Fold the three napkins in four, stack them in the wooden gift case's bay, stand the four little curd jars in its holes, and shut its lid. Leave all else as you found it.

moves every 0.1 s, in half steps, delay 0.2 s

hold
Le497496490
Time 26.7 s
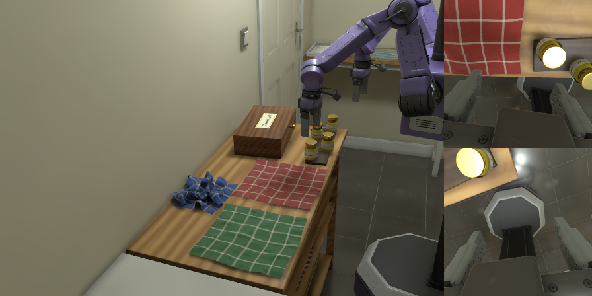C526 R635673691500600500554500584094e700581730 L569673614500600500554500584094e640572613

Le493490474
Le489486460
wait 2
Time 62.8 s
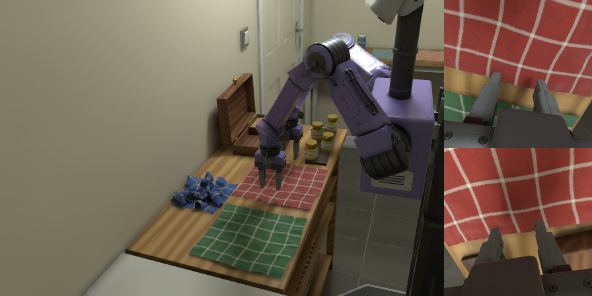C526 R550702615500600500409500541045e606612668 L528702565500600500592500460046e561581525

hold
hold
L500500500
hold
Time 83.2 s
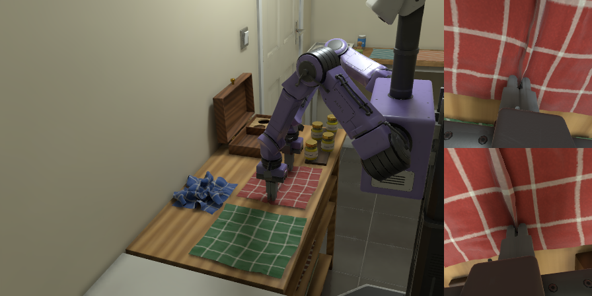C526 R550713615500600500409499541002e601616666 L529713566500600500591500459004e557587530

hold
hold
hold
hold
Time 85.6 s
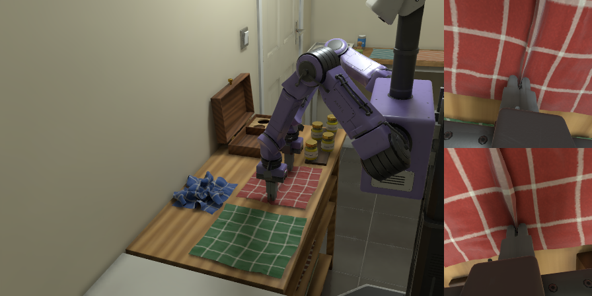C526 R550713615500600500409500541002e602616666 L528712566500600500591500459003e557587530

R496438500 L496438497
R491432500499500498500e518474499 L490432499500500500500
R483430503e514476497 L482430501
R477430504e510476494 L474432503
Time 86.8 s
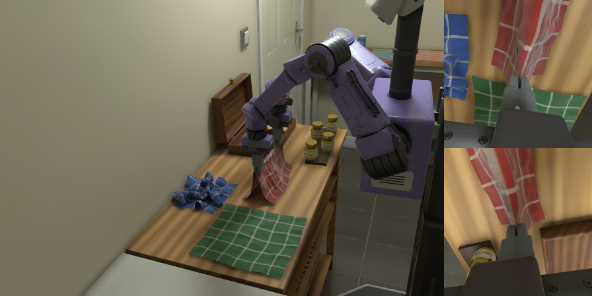C526 R539685616500600499409501541002e604606664 L517685567500600500591500459002e561578518

R434482514 L433482512
R437490514 L438492512
R448496513 L447498511
R460500511e474512487 L459500509
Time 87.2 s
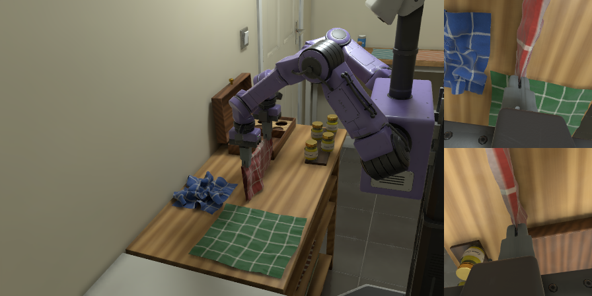C526 R529680618500600499409501541002e600605660 L507680569501600500591500459002e557580517

R476500506e484510493 L475500505
Re492508498
hold
R500500500
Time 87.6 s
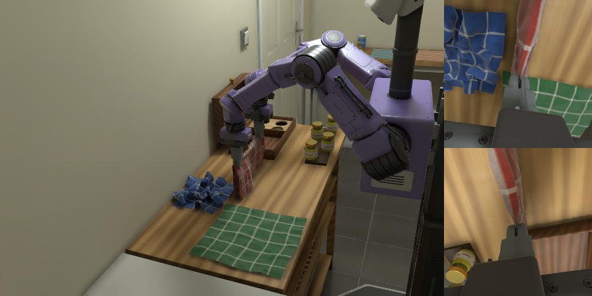C526 R522680620500600499409501541002e595606657 L500680570500600500591500459002e552584519

L499500498
hold
hold
hold
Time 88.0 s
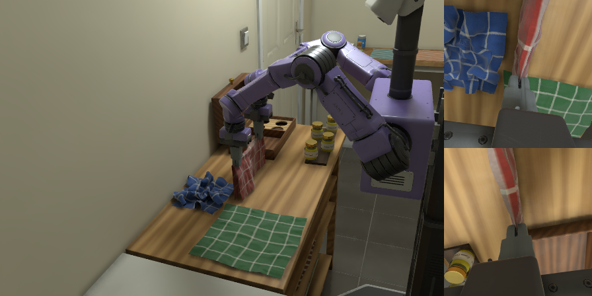C526 R522680620500600499409500541002e595607657 L500680570500600500591500459002e552584519

hold
hold
hold
hold
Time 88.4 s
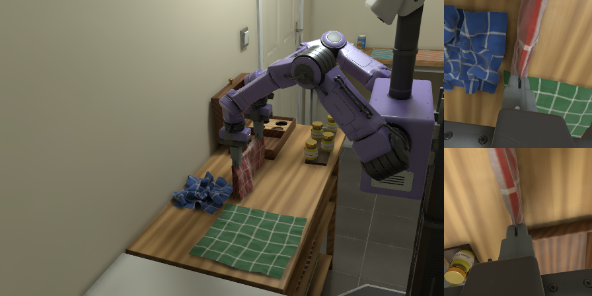C526 R522680620500600499409500541002e595607657 L500680570500600500591500459002e552584519

hold
hold
hold
hold
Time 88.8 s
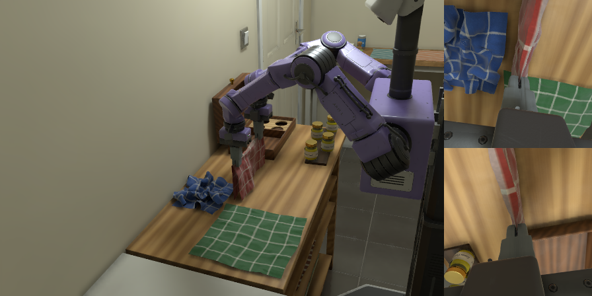C526 R522680620500600499409500541002e595607657 L500680570500600500591500459002e552584519

hold
hold
hold
hold
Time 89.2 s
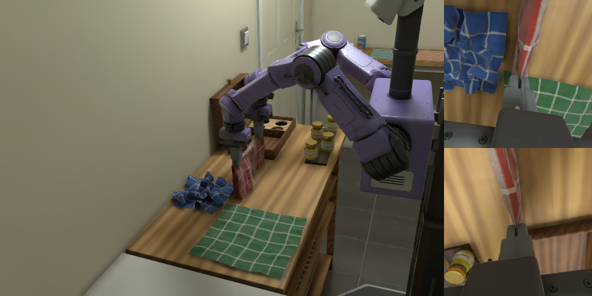C526 R522680620500600499409500541002e595607657 L500680570500600501591500459002e552584519

hold
hold
hold
hold
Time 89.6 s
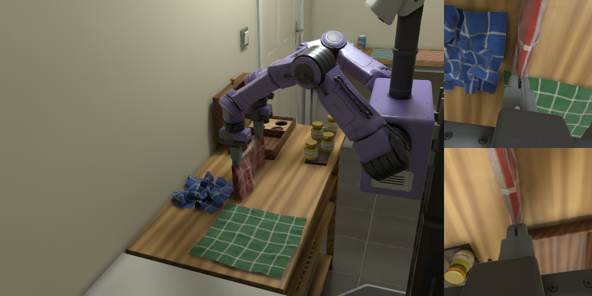C526 R522680620500600499409500541002e595607657 L500680570500600500591500459002e552584519

hold
Le484504484
Le463512459
L500500500e446522439
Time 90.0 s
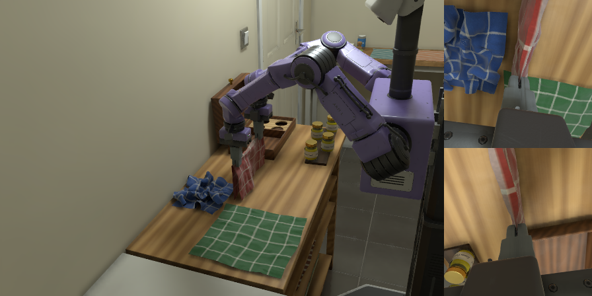C526 R522680620500600499409500541002e595607657 L500680570500600500591500459002e552584518

Le436534430
Le434542427
Le435552428
Le437560432
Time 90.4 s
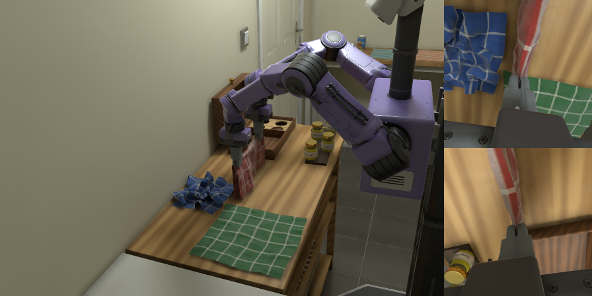C526 R522680620500600499409500541002e595607657 L500680570501600500591500459002e545586511

R503498498 L501496497e450554443
R507494496 L504494495e470534462
R516492491 L514492492e491508475
R523492487503502501500 L525492491e504492482
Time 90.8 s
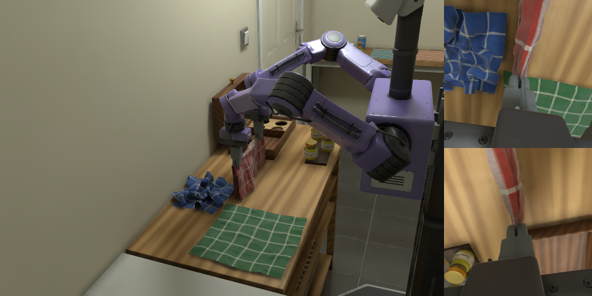C526 R522680619500600499409500541002e595607657 L500680570500600500591500459002e535596499

R532496484504502503500 L534496488499500503500e510484481
R538506481503500505500 L540506485500500504500
R541514479503500505500 L541514484501500506500
R541520479504500507500 L543520483504500507500
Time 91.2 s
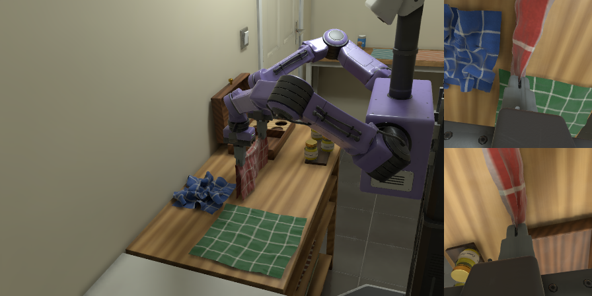C526 R526679618499600501409499541002e597605658 L504679569499600500591501459002e535595496

R542524481504500507500 L543524483504500507500
R540526482502500508500 L542526481504500507500
R540528482502500508500 L540528482502500508500
R539530483502500508500e514504513 L539530483502500508500
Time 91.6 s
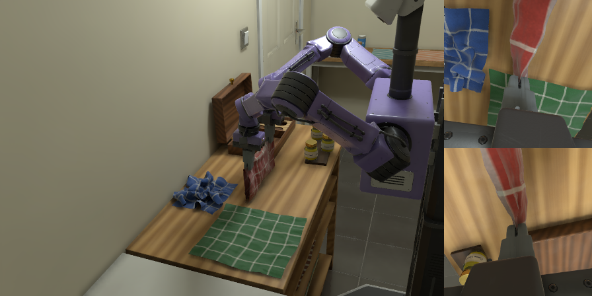C526 R533683614495600503409494541002e601603660 L511683566495600502591506459002e538592492

R539532483504500507500e510504510 L537532484502500508500
R537532484504500507500 L537532484504500507500
R535534485505500509500 L537534484505500509500
R534534483503500510500 L534534483505500509500e508490498
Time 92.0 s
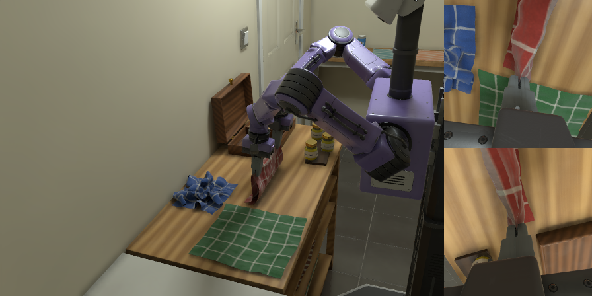C526 R538687612491600504409490541002e603603661 L517687563491600503591510460002e539590491

R534536483503500510500 L534536483505500509500e508492502
R535536485502500508500 L535534485504500507500e508490507
R533536486504500507500 L535536485504500507500e511488512
R533536486504500507500 L535536485502500508500e512486518
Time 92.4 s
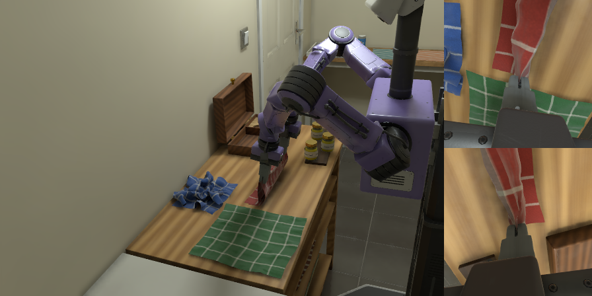C526 R544694609486599507410484541002e604604662 L523694560486599506590515460002e541588491

R534536483505500509500 L535536485503500510500
R534536483503500510500 L534536483503500510500
R534536483503500510500 L534534483505500509500
R535536485503500510500 L535534485505500509500
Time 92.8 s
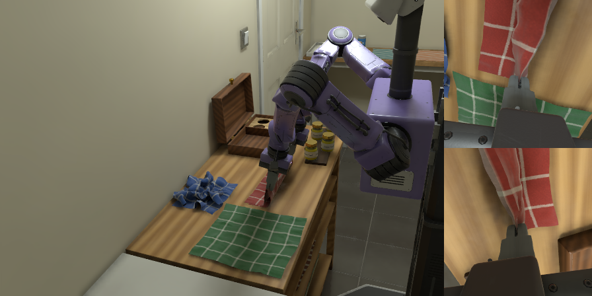C526 R550699607481598509411479540002e602604661 L528699558481598508590520460002e543586495

R535534485504500507500e484508493 L535536485504500507500
R535534485504498507500 L535536485504500507500
R535532485504500507500 L535534485502500508500
R533530486502500508500 L533530486502500508500
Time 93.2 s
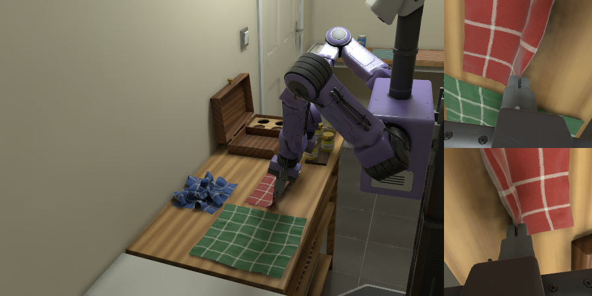C526 R555705604477597511412474540002e600605660 L533705556477597510589525461002e546583501

R529526486502500508500 L530524488504500507500e508500535
R524520489 L524518489503500505500
R516514491502500503500 L517512493
R509508495 L509508495
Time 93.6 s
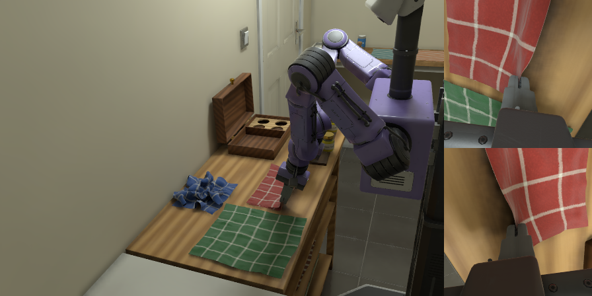C526 R559709602473596512413471539002e598605659 L538709554473596511588529461002e549583507

hold
hold
hold
hold
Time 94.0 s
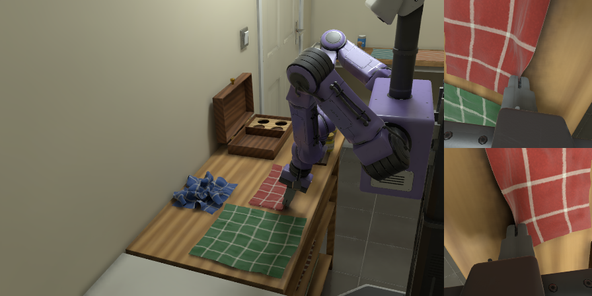C526 R561710602472595513413469539002e596606657 L539710553472595512587530462002e548583508

hold
hold
hold
hold
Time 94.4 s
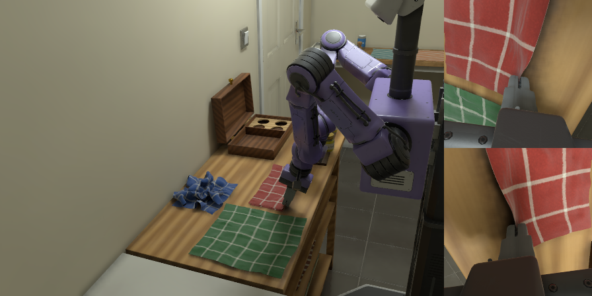C526 R561710602472595513413469539002e596606657 L539710553472595512587530461002e548583508

hold
hold
hold
hold
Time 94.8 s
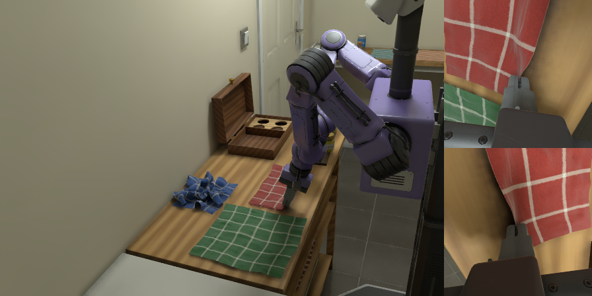C526 R561710602472595513413469539002e596606657 L539710553472595512587530461002e548583508

hold
hold
R500500500500500500524 L500500500501500502524
hold
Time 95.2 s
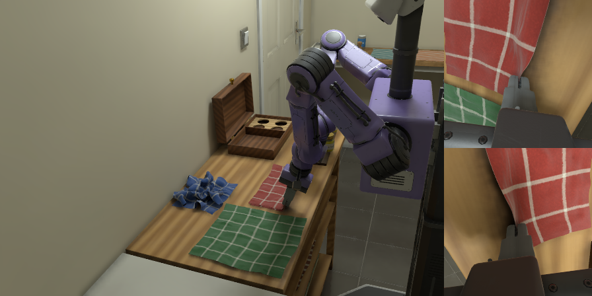C526 R561710602472595513413469539002e596606657 L539710553472595512587530461002e548583508

hold
hold
hold
hold
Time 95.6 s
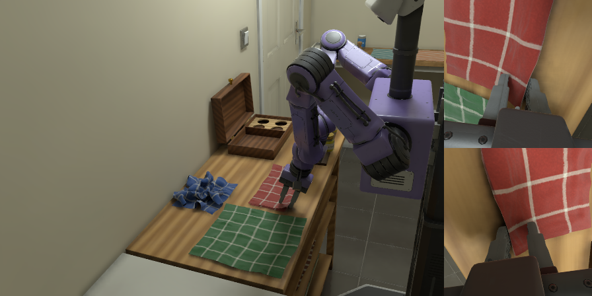C526 R561710602472595513413469539026e596606657 L539710553472595512587531462026e548583508

hold
hold
R503486498 L502486499
R505470497500500500503 L503470498500500500503
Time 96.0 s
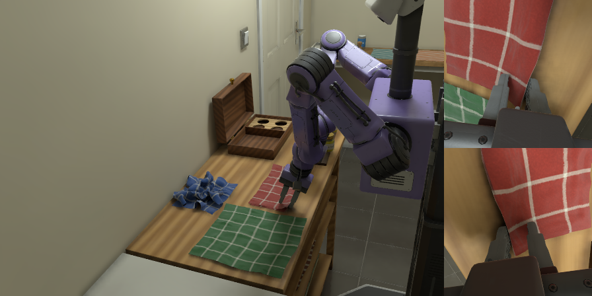C526 R561710602472595513413469539026e596606657 L539710553472595512587531462026e548583509

R507448496e531472506 L507446496
R507434496500502500505e541464507 L508430493499500498503
R504428491496512497500e539462501 L501420481498500497500
R497430486494522494503e530462492 L490422469496500493500
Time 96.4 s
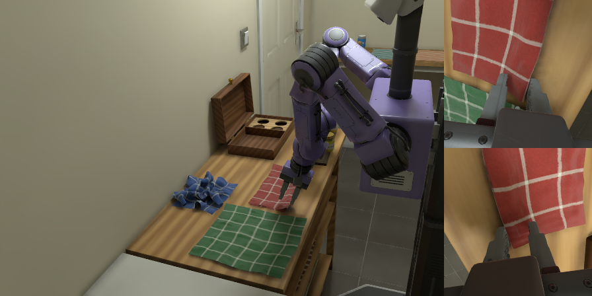C526 R561705601472595513413469539032e598603658 L540705553472595512587531462031e551580506

R488444482491534491500 L479438459496500489500
R481458478490540490503 L470458450495500487504
R478472478487544489500 L461476442494502485500
R475482480487544489503 L455484436493502483503
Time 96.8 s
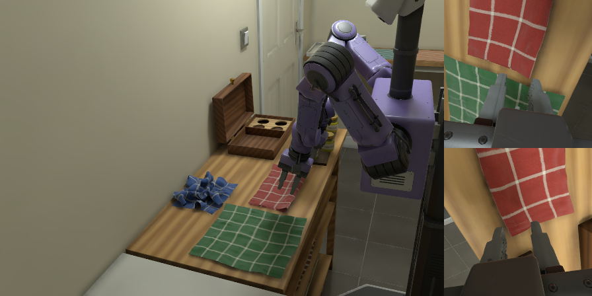C526 R561694599477597513419474553038e603597656 L538693547476597510588526461035e555577486

R475488480487546489500 L453490432492502482500e482542402
R475492480487546489503 L453492432490500483500e487542411
R475496480487546489500 L454494434491500484500
R473498481488546491500e478504485 L452492435491500484504
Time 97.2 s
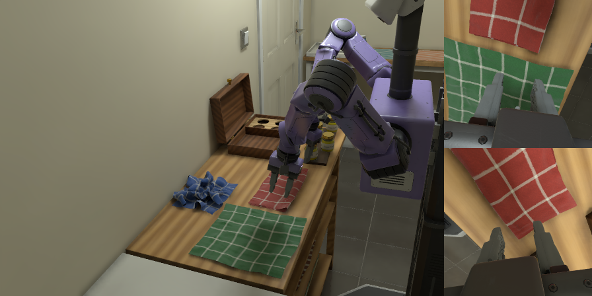C526 R557692596486598510434483573044e601595652 L530690537485599507590516460038e552583470

R473498481488546491500 L453492437492500486500
R473500481489546492504 L453492437492500486500
R473502481489546492500 L456496437493500488500
R475504480490548494500 L455498436493500488500
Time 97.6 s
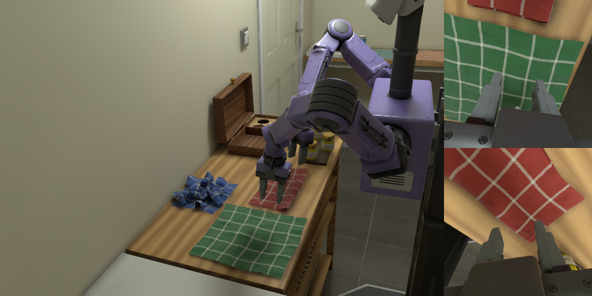C526 R553692593493599507451490587048e598595650 L524689528492600504591508459042e552587462

R473504481490548494500e479502479 L455502436495500491500e503530460
R473506481493548495500e478502478 L452506435496500493503e503532460
R473508481494548497500e478502476 L452510433e505534459
R473510481496548497503e478500473 L452514433
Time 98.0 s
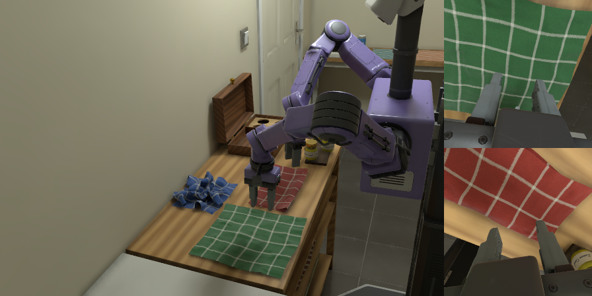C526 R549692590498600503475497597048e595595647 L517689518499600501591501459042e552592455

R474512482497548499500 L453516432
R474514482497548499500 L453518432
R474516482498548501500 L452518430
R474518482498548501500 L453518432
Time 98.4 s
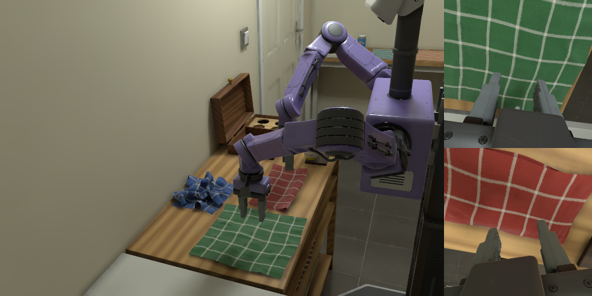C526 R545694587500600501501499600051e591595642 L509691508500600500591500459045e553597449

R477518483500546500500 L455516436e504530475
R478516485500542500500 L458516441e502530478
R483512489500536500500 L466512450e502526483
R486508492498528501500 L474510462
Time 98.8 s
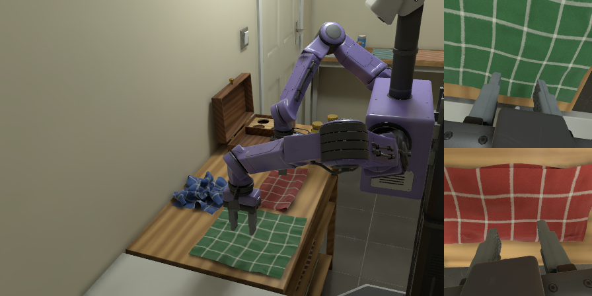C526 R541697584500600500526500596051e588594636 L501694497500600500591500459045e554602444

R493506495 L483506477
R496502497
hold
hold
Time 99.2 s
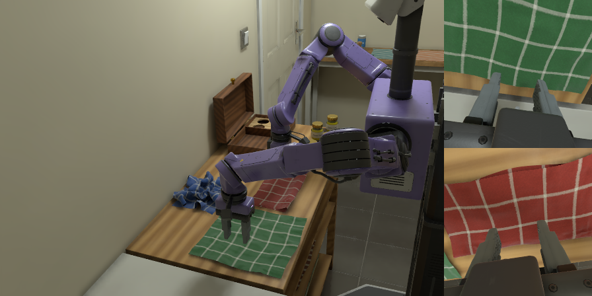C526 R539698583500600500540500591051e586594633 L497696491500600500591500459045e554605441

hold
hold
hold
hold
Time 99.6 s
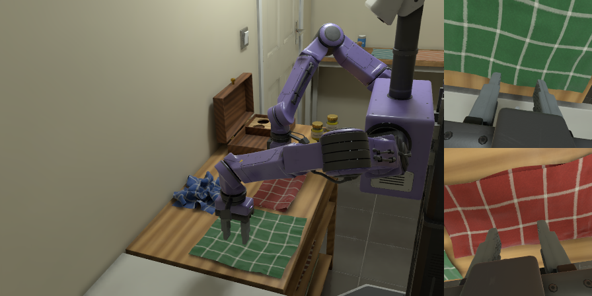C526 R539698583500600500541500591051e586594632 L497696491500600500591500459045e554605441

hold
hold
hold
hold
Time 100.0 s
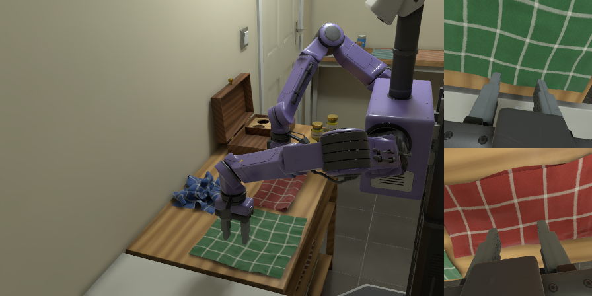C526 R539698583500600500541500591051e586594632 L497696491500600500591500459045e554605441

hold
R500510500
R500522500
R499536503
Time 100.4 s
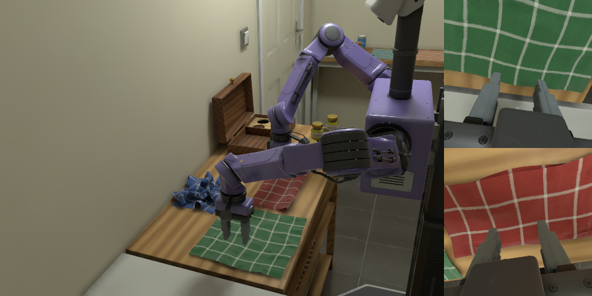C526 R539698583500600500541500591051e586594632 L497696491500600500591500459045e554605441

R499544503e479522496
R499548503e477526496
R499548503e478526494
R499544503e480526493
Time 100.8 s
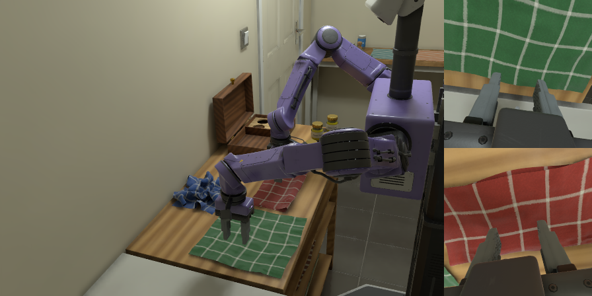C526 R538704583500600500541500591051e583597632 L497696491500600500591500459045e554605441

R499538503
R500526500
hold
hold
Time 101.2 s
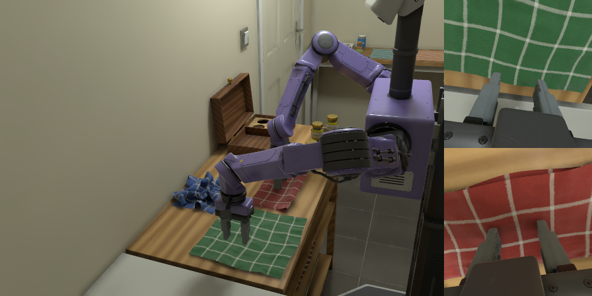C526 R538711583500600500541500591051e580601631 L497696491500600500591500459045e554605441

hold
hold
hold
hold
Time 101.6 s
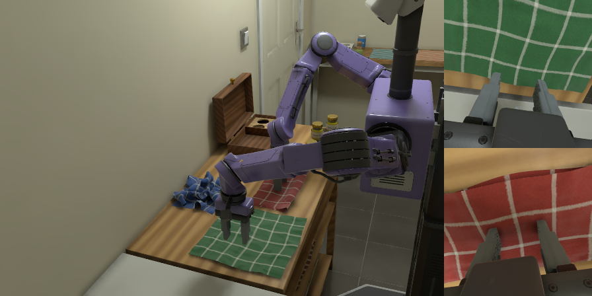C526 R538711583500600500541500591051e580601631 L497696491500600500591500459045e554605441

R501504502
R501506502
R500508500
R500506500502500499494
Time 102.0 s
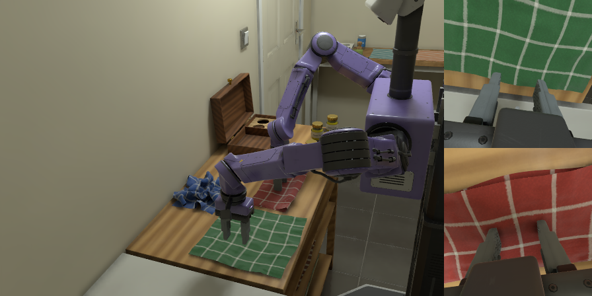C526 R538712583500600500540500591051e580601631 L497696491500600500591500459045e554605441

R500504500
hold
R500502500
R500504500500500500494
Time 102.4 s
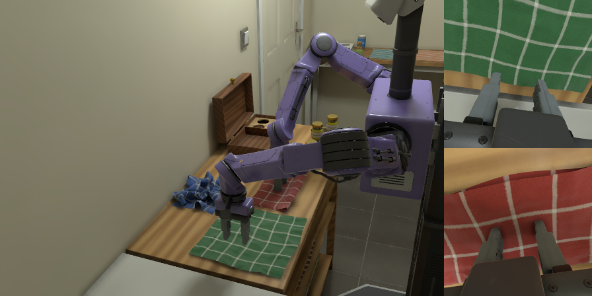C526 R538713583500600501541499591045e579601630 L497696491500600500591500459045e554605441

R500506500
R500508500500500500492
hold
R501508502 L500500500
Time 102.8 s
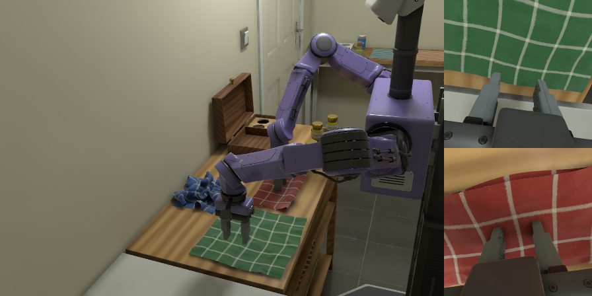C526 R538713583500600500541500591032e579602630 L497696491500600500591500459045e554605441

hold
R501506502500500500495
hold
hold
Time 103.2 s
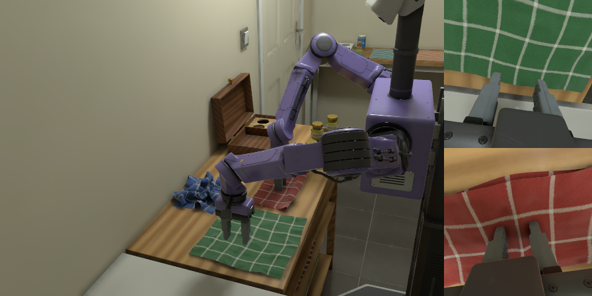C526 R538713583500600500541500591028e579602630 L497696491500600500591500459045e554605441

hold
R501506502500500500493
hold
hold
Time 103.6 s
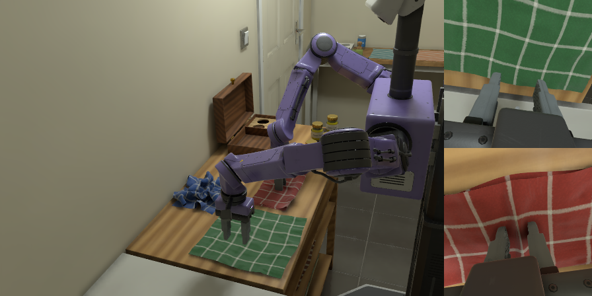C526 R538713583500600500541500591021e579602630 L497696491500600500591500459045e554605441

hold
R500506500500500500494
hold
hold
